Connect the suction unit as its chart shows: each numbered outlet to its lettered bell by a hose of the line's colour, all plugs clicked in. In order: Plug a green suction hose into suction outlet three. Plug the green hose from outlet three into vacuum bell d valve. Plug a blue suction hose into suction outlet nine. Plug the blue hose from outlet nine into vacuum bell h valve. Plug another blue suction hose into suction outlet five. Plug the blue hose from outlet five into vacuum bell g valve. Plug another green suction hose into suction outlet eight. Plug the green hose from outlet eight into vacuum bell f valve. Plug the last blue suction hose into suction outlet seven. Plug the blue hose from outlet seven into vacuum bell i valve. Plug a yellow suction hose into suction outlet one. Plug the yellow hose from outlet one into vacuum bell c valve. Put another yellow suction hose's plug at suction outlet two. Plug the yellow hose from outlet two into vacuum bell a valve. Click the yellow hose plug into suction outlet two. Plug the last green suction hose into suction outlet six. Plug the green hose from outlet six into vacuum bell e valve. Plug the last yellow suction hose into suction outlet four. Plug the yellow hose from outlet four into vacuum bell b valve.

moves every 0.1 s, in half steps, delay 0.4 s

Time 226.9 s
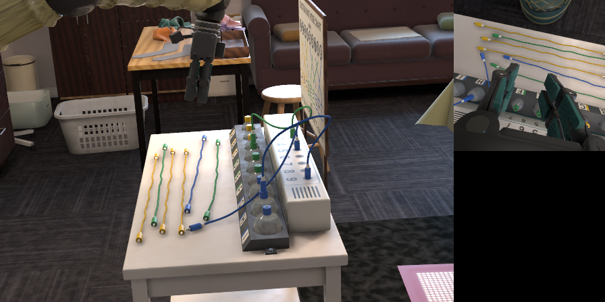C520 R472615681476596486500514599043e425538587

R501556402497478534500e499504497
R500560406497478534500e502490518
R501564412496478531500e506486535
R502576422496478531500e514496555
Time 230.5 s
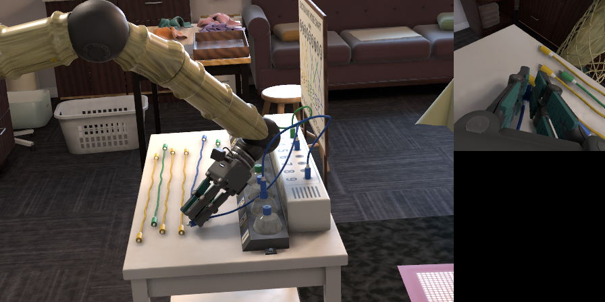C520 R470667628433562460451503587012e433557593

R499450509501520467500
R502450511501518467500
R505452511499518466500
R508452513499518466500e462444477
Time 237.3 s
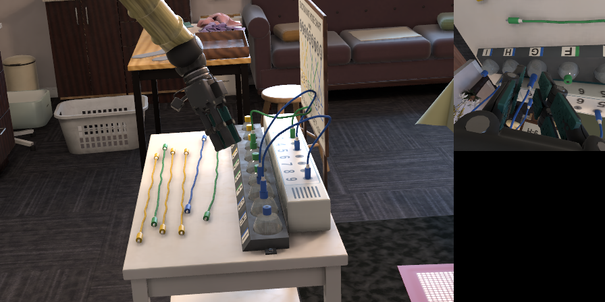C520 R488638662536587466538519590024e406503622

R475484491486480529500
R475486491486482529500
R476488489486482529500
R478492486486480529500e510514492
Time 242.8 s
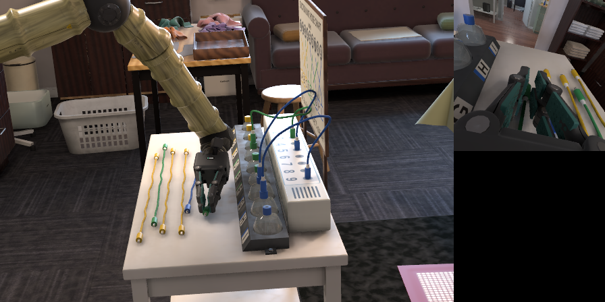C520 R476667646488534407401503514012e428553648

R497448512514524476500
R497450512514524476500
R497452515516524477500
R495452518516524477500e483452464
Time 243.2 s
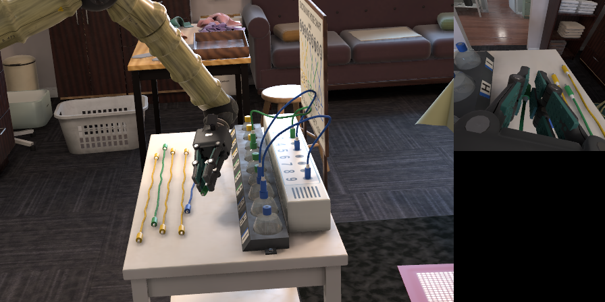C520 R475655647481546414407518531012e426541641

R496452521515524474500e481454463
R497454522515524474500e478454471
R498456525516524477500e478456476
R497458529516524477500e478458478
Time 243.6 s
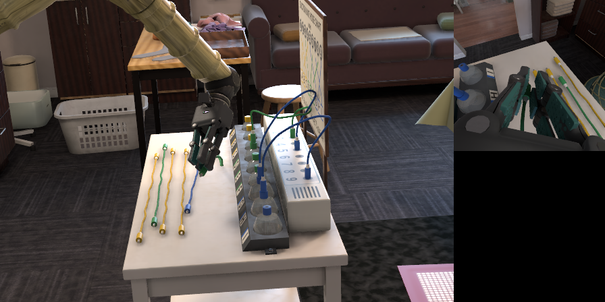C520 R474644650476559423418530549012e422529635

R497462534514524476500e476460482
R496466536515524474500
R496468538515524474500
R498470542516524477500
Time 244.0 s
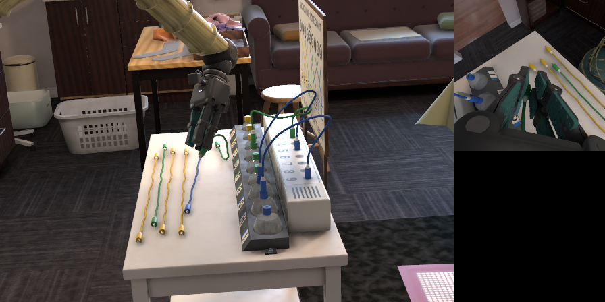C520 R473634655476572435436538566012e417519628

R498476547516524477500
R499480548515524474500
R499482548515522474500e478472500
R508480546515522474500
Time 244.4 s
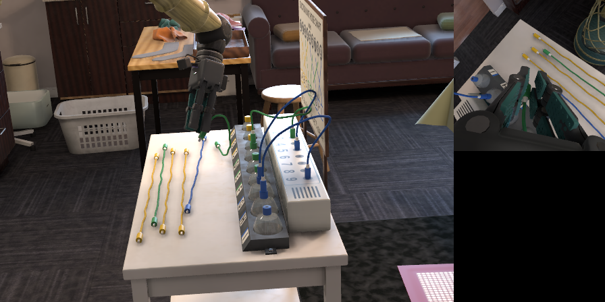C520 R473627663480583447457541580012e412511626

R516482542517524475500
R526484537517524475500
R534486528514522476500
R541490518515522474500
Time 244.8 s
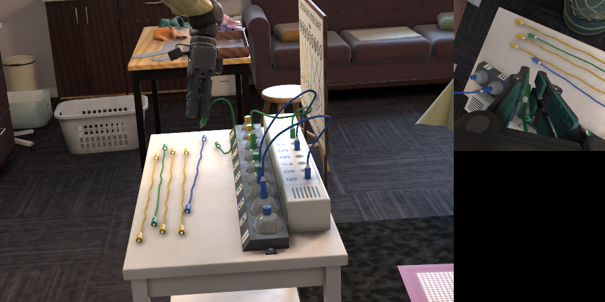C520 R473622673488591460479538590012e407504626

R547492509515524474500e492490494
R549494499515524474500
R549498492515522474500
R548500489515522474500
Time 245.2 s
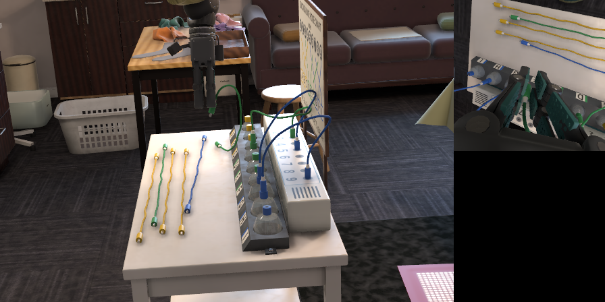C520 R478619681500596471502529596012e403500628

R548500486515522474500
R554502481513520477500
R564504473509516482500
R578508466505510489500e530530484
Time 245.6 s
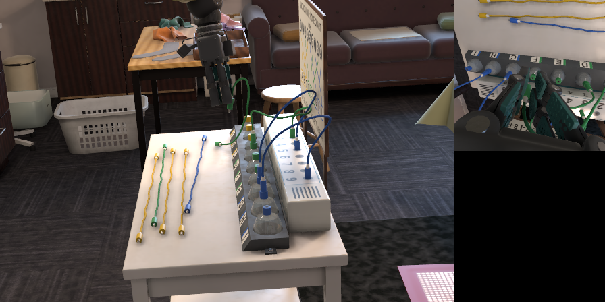C520 R489618681514597481524516596012e402499628

R592512460
R595522455
R587532460
R558544474
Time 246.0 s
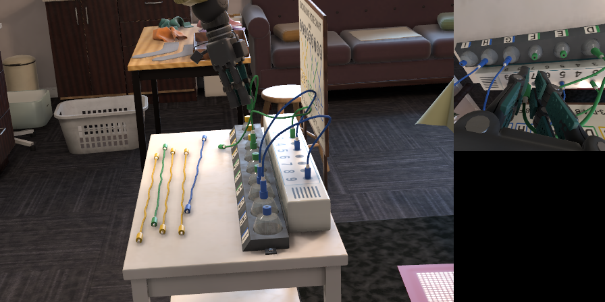C520 R501618677527595486539502592012e401498628

R531550487
R511534495
hold
hold
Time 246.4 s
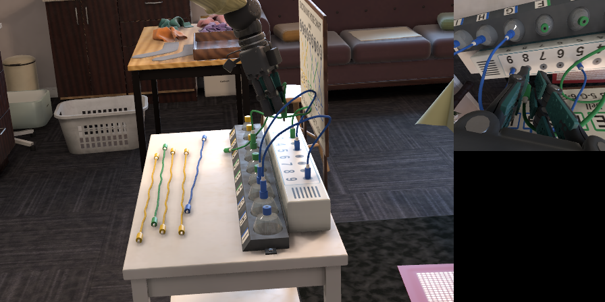C520 R520623668528595487541501591012e412511624

hold
hold
hold
R500538500e511518502
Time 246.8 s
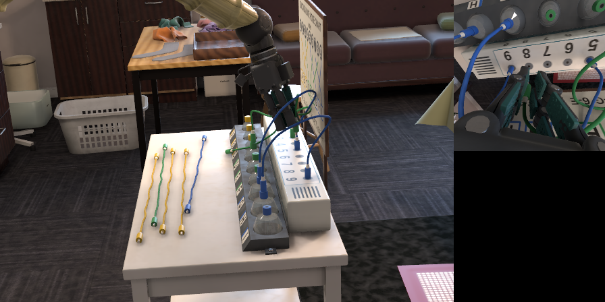C520 R525630666529595487541500591012e416516625

R501576498499500497500e521536512
R508590496e523544516
R513574494e524544511
R517544492
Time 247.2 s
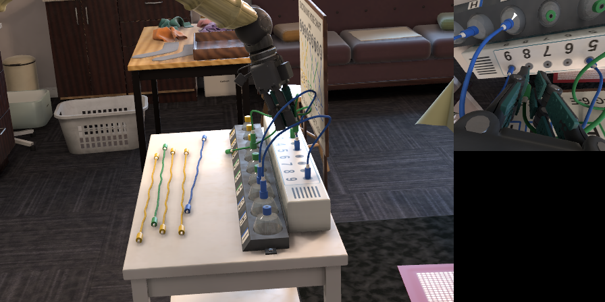C520 R524630666529595487541500591012e416516625

R520524492
R513516494
R504516498
R500516500
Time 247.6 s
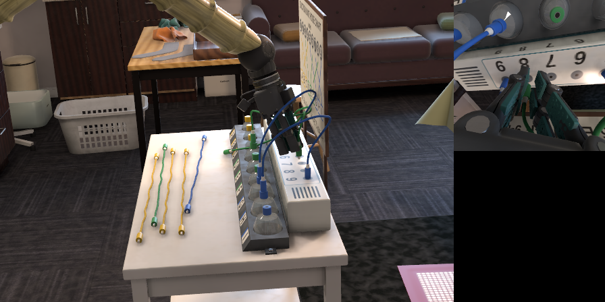C520 R526647665529595486541501591012e421525627

R499518502
R499524502
R500528500
R498524499503500507500
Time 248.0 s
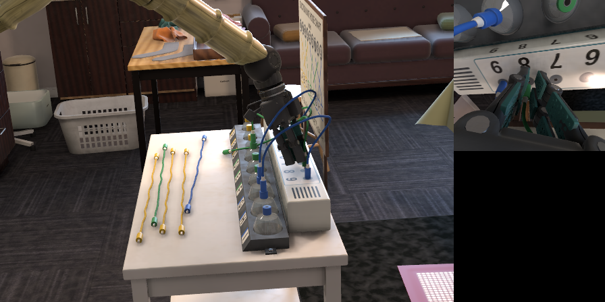C520 R529652664529595487541500591012e423529627

R499520497504500512500
R499520497
R498524499
R498526499
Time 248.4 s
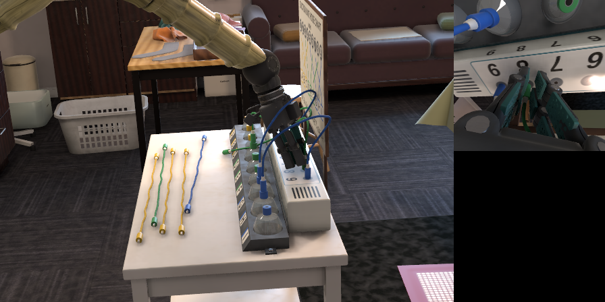C520 R529654664531594486541500591012e424531629

R498524499
R498512499
R498500499
R498498499
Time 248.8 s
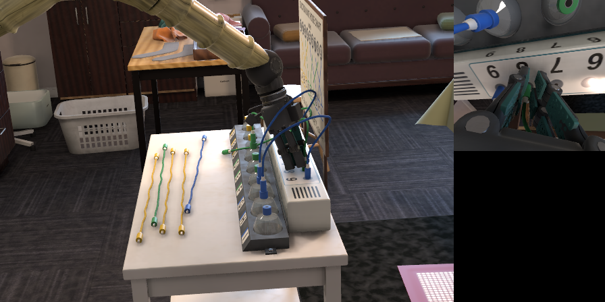C520 R529654664528595488541500591012e425532627

hold
hold
R500498500499500502512
hold
